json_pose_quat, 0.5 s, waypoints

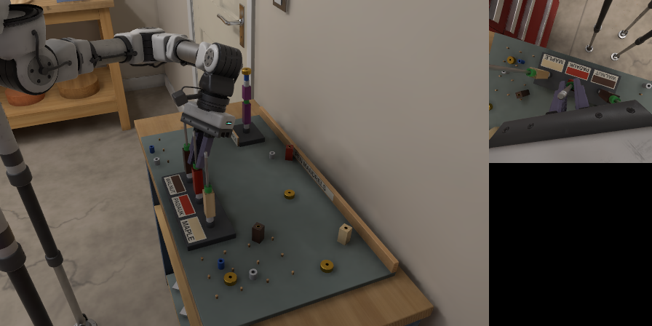R 549 -178 146, -37 -22 -90, -52 86 0, 14. Base. Camera 390 -927 685, 28 76 -58, 94 -34 0
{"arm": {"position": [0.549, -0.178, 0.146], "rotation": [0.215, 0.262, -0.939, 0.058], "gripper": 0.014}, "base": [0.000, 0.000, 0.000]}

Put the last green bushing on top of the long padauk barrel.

{"arm": {"position": [0.549, -0.178, 0.143], "rotation": [0.214, 0.262, -0.939, 0.058], "gripper": 0.029}}
